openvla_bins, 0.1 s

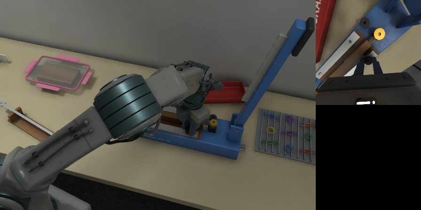R 96 73 1095, -1 67 75, 59 61 -53, 24. Base. Camera 951, 2 -66 -75

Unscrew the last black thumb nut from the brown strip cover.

128 126 126 128 128 128 0 128 128 128
